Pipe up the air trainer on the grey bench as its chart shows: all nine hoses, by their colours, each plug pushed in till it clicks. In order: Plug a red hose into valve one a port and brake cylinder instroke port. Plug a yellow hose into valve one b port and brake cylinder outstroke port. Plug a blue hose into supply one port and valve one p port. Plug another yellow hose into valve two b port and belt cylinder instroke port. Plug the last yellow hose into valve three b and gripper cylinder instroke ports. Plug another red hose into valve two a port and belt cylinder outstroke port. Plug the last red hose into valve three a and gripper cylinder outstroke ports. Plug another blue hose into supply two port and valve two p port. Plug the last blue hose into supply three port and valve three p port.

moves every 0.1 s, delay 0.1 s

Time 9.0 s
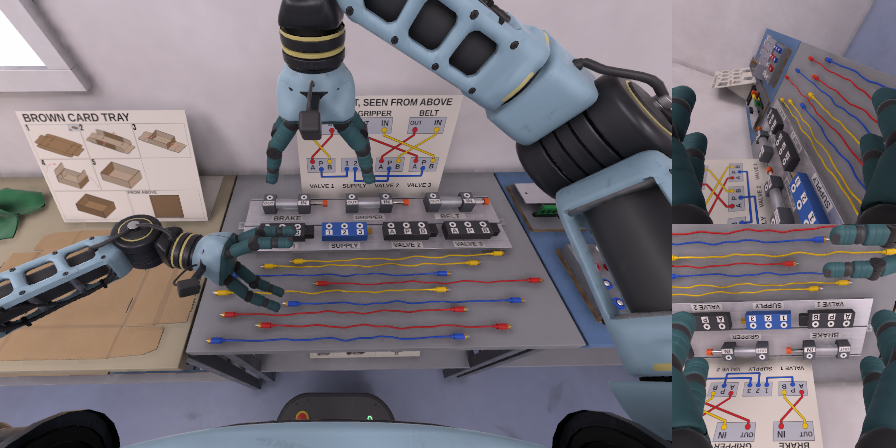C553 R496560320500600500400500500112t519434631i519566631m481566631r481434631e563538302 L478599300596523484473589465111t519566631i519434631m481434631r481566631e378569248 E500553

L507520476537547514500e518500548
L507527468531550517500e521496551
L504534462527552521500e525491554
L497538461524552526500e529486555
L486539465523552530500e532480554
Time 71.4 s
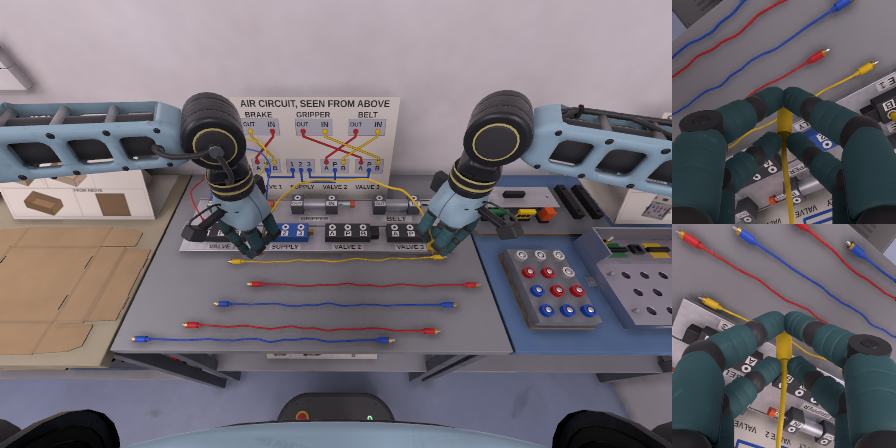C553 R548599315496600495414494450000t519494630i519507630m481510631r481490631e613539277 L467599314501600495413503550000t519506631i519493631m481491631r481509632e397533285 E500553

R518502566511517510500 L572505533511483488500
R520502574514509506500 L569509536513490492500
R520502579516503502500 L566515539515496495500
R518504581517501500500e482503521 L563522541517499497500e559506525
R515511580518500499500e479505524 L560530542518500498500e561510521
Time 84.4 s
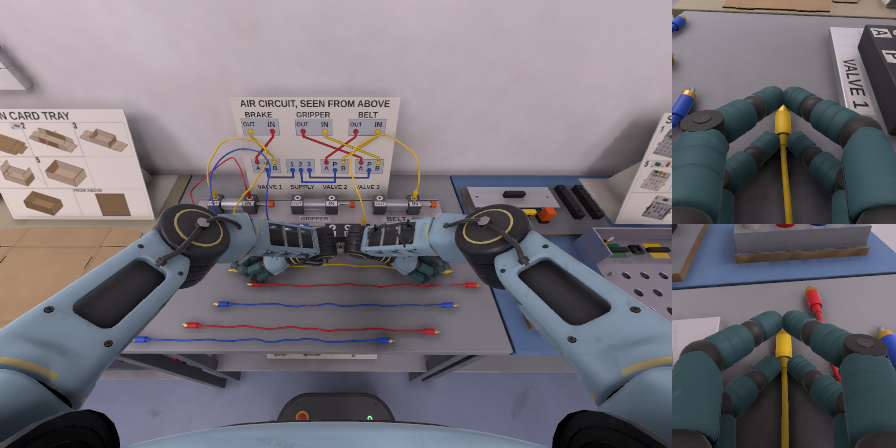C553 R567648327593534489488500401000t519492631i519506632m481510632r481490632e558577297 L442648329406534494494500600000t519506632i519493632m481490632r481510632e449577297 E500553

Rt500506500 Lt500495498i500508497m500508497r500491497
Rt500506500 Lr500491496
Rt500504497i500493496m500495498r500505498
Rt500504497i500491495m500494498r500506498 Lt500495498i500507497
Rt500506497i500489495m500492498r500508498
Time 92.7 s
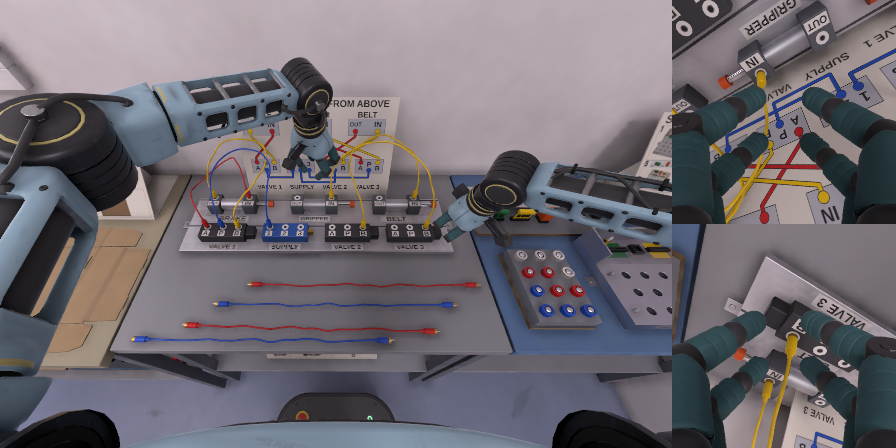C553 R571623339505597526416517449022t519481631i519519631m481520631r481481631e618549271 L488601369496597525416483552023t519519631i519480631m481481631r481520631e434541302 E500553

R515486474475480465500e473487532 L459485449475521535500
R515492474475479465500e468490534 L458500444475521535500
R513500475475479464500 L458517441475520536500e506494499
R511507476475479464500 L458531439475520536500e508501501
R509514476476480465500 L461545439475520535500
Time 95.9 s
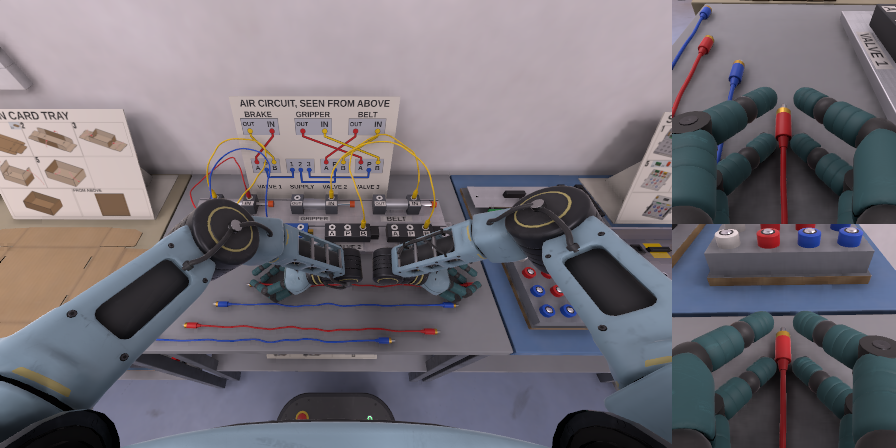C553 R581648317594534499499500400012t519486631i519514631m481514631r481486631e574570298 L455648318406534501501500600011t519514631i519487631m481486630r481513630e460573297 E500553

Rt500504500i500496500m500496500r500504500 Lt500495500i500504500m500504500
Rm500496500r500505500 Lt500495500i500505500m500504500r500496500
Rt500504500i500496500m500495500r500505500 Lt500494500i500505500m500505500r500495500
Rt500504500i500496500m500495500r500505500 Lt500495500i500505500m500504500r500495500
Rt500504500i500496500m500499500r500501500 Lt500495500i500505500m500505500r500495500
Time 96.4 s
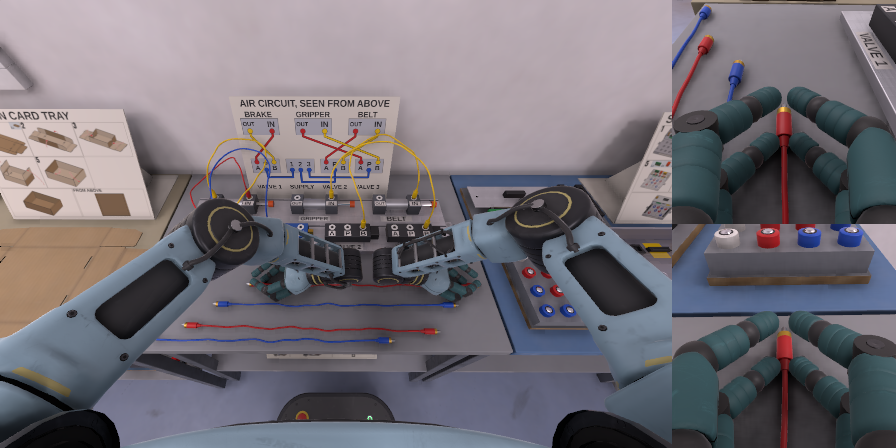C553 R581648317594534499499500400004t519490631i519510631m481511631r481490631e574570298 L455648318406534501501500600001t519509631i519491631m481489631r481511631e460573297 E500553

Rt500504500i500496500m500500499r500500499 Lt500498499i500502499m500503499r500496498
Rt500504500i500496500m500501499r500500499 Lt500497498i500504497m500506497r500494497
Rt500501499i500497499m500494498r500506498 Lt500498498i500504497m500505497
Rt500502499i500496498m500492498r500508498
Lt500497499i500505499m500506498r500493498
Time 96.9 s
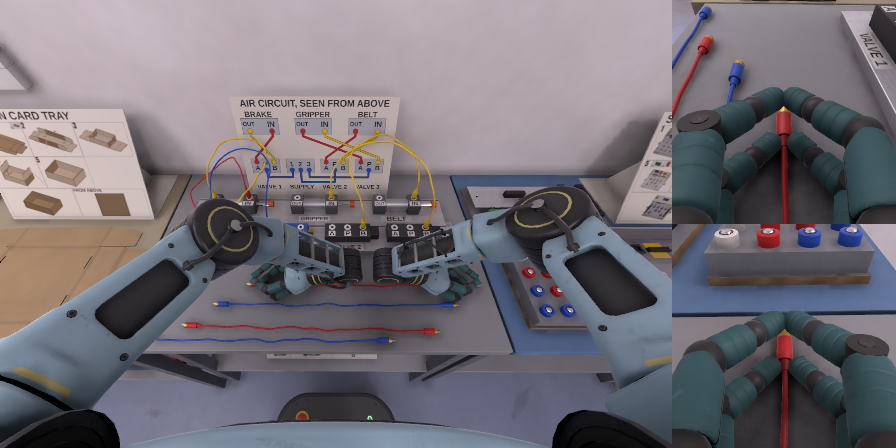C553 R581648317594534499499500400000t519493631i519507631m481511631r481490631e574570298 L455648318406534501501500600000t519506630i519493630m481490631r481510631e460573297 E500553

Rt500503499i500495498m500492498r500508498 Li500505499
Ri500496498
Rm500492497r500508497
Ri500495498 Li500505498r500493497
R500499499
R500493499 L499493499
R500483499500500501500 L499483498500500499500
R498464498503500507500e520467503 L501465498503500493500
R495446496506501515500e536448499 L504446497507499484500e464444520
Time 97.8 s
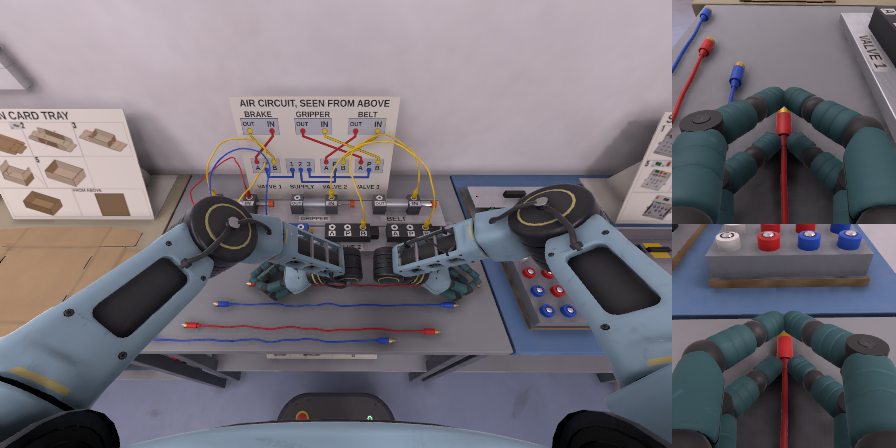C553 R581646317594535499499500400000t519494631i519506631m481510632r481491632e575568298 L455646318406534501501500600000t519506631i519494631m481490631r481510631e459571297 E500553

R492434495508503524500 L507435495509497475500
R489430494508506531500 L510430494510494468500
R487434494508510535500 L512434493509489465500
R485440494507515536500 L514439494508484465500
R484448494506519534500 L515447494507480466500
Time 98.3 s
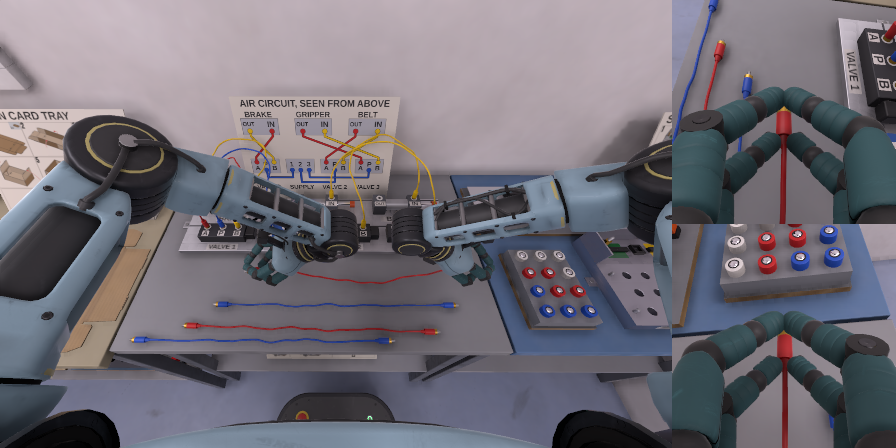C553 R578624315578563499492508401000t519494631i519506631m481510632r481491632e595546293 L459624316422563502495490599000t519506631i519494631m481490631r481510631e440546303 E500553

R483454495505522532500 L515454494507476468500
R482461495505525530500 L515461494507473470500
R481466494506528528500 L516466494507470472500
R481471494507530526500 L516472494508469474500
R480475493508531525500e521499473 L516476494509468476500
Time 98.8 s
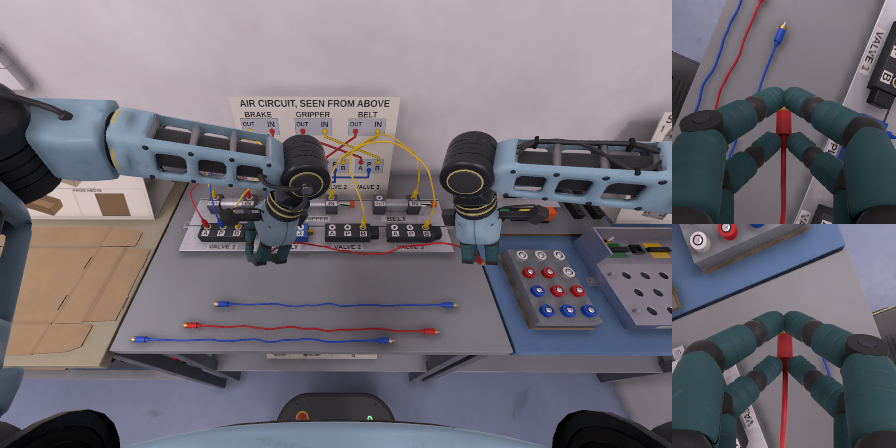C553 R571607313541590489460507409000t519494631i519506631m481510632r481491632e611539279 L466607314458590492459489591000t519506631i519494631m481490631r481510631e419535298 E500553

R480480494509532523500e519500474 L517480494510467477500
R479484495509533522500e517501475 L517484495509466478500
R476489504508533522500 L520489500508465479500
R472493518507533522500 L523493507506465479500
R469496537507530520500 L526497516507469481500
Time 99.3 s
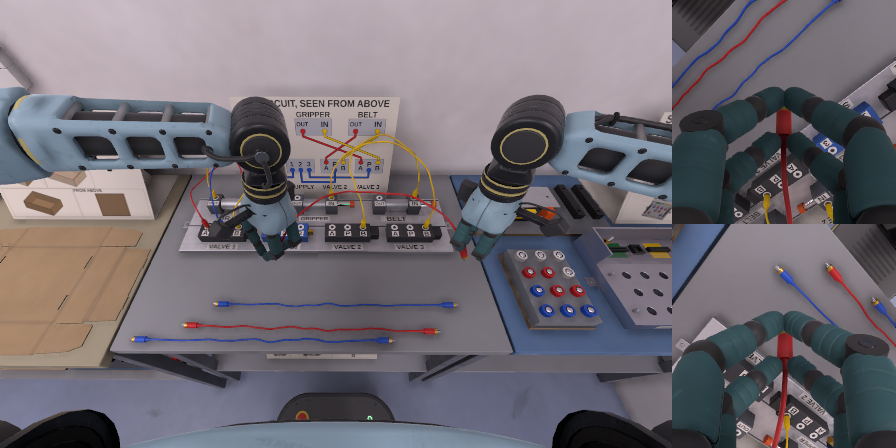C553 R562599312506599491424498434000t519494631i519506631m481510632r481491632e618539269 L474599312492599493422498562000t519506631i519494631m481490631r481510631e406534292 E500553

R468499554508526517500 L528500525508474483500
R469501567511518512500 L526504532511482488500
R471502574513510508500e471496536 L524508537513490493500
R473502578516505504500 L523515539515496496500
R474503579517502502500 L522522541516499498500e523506514
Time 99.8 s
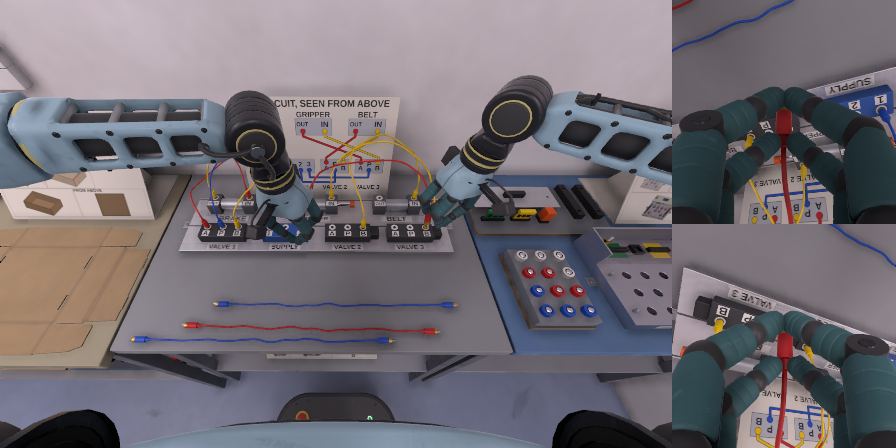C553 R549599333484599504409486460000t519494631i519506631m481510632r481491632e613540277 L485600322513599506407510534000t519506631i519494631m481490631r481510631e407536292 E500553

R475510578518501500500 L521529542517500499500e524508514
R475519576519500500500 L521534543518500500500
R476534569519500500500 L519541543518500500500
R478547560519500500500 L518547542518500500500
R484556541516500500500 L513550535515501499500
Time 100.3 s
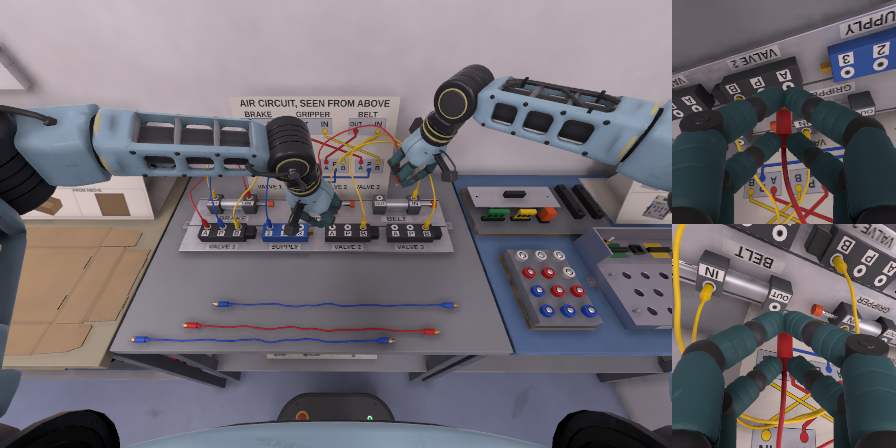C553 R539606366483595527409495459000t519494631i519506631m481510632r481491632e595544293 L494613342514595529406503534000t519506631i519494631m481490631r481510631e419541299 E500553

R491559522e481528511 L508548525511501499500
R495550508507500500500e488522506 L504539514e515521506
R498536501 L501528506e510514504
R499522499 L500516501e506507503
Le504505501
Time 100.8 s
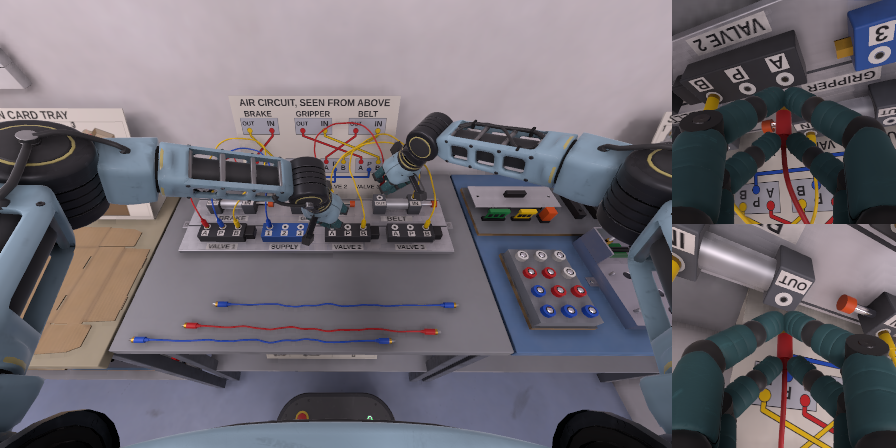C553 R536624375483591538409500458000t519494631i519506631m481510632r481491632e590551295 L497628350515591539406500535000t519506631i519494631m481490631r481510631e424548301 E500553

hold
hold
hold
hold
R500503498502500500500 L499503499501500500500
R500506498503500500500 L499506498502500500500
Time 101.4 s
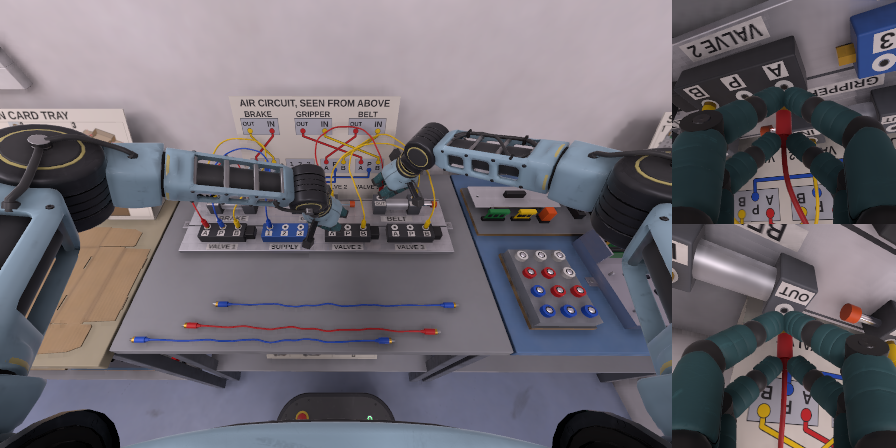C553 R536627375483591538409500459000t519494631i519506631m481510632r481491632e589553296 L497630351515591540406500535000t519506631i519494631m481490631r481510631e425549301 E500553

R500509497505500500500 L499509498503500500500
R500510497505500500500 L499510497504500500500
R500510498 L499510498
R500509498 L499509499
R500508498 L500507499
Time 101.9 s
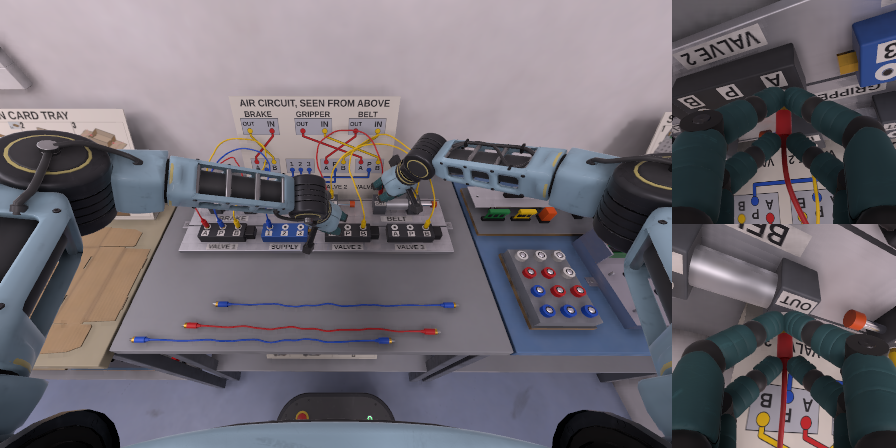C553 R536631375483589543409502459000t519494631i519506631m481510632r481491632e590554295 L497634350515589543406499535000t519506631i519494631m481490631r481510631e425551301 E500553

R500506499 L500506499
R500504499
hold
hold
R500504499 L499504500
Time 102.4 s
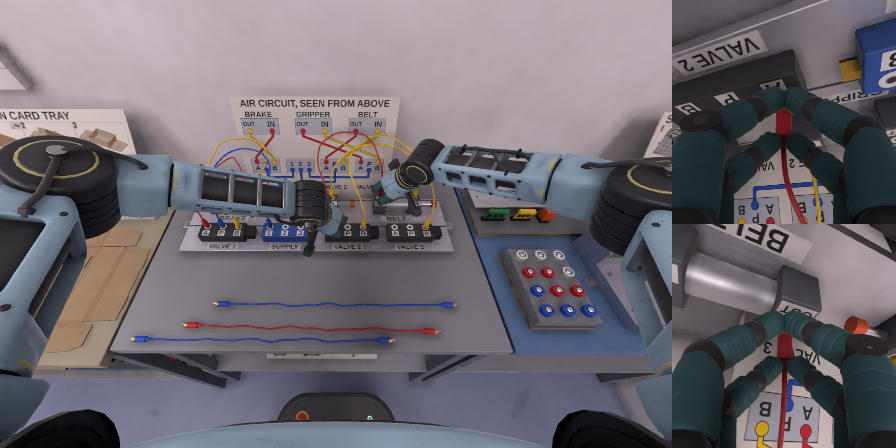C553 R536633375482588544409502459000t519494631i519506631m481510631r481491632e590555296 L497635351515589544406498535000t519506631i519494631m481490631r481509631e425553302 E500553

R500506499 L499506500
R500508499 L499507499
R500509499 L499508499
R500510500 L499510500
R500511500 L499510501e502509500
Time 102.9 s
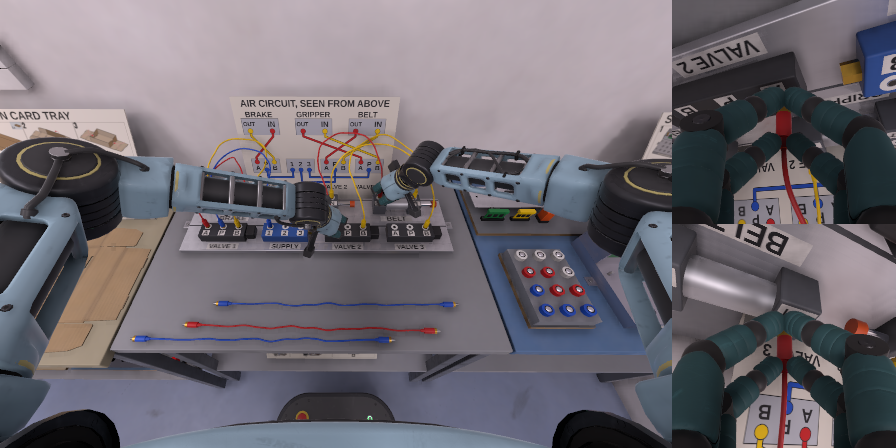C553 R536634375482588544409503459000t519494631i519506631m481509631r481491631e590556296 L497636351515588544406498535000t519506631i519494631m481491631r481509631e425553302 E500553

L499510501e500511499
R500509500 Le499507499
hold
hold
R500505499 L499505500
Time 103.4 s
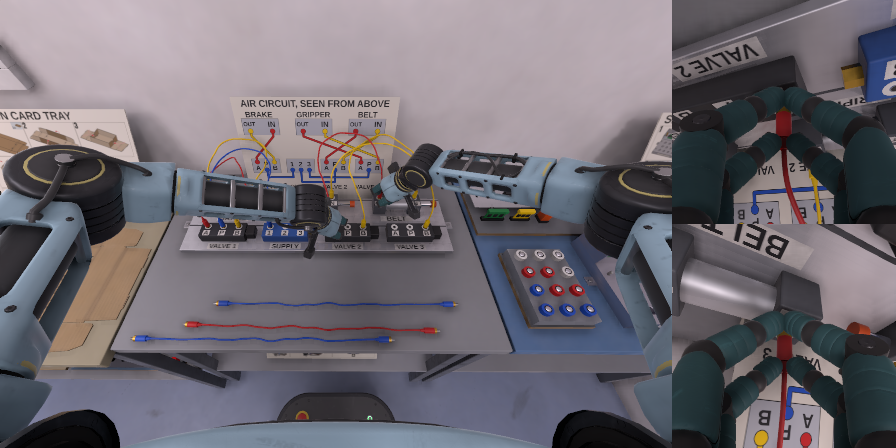C553 R536635376482588545409503459000t519494631i519506631m481509631r481491631e590557297 L497638352515588545406498535000t519506631i519494631m481491631r481509631e425555302 E500553

R500498499t500501499i500498499m500495498r500506498 L499501499t500499499i500503498m500504498r500496498
R500487499t500495500i500504500m500502499r500499499 L497495497t500505500i500496500m500498500r500502500
R501465498t500489501i500511501m500508500r500492500e507479498 L492485491t500511500i500489500m500492500r500508500
R501442495499500498500t500488501i500512501m500509500r500490500 L485474484498501502500t500512501i500487501m500490501r500510501
R503425487494496491500m500508500r500491500 L473466475494505509500m500492500
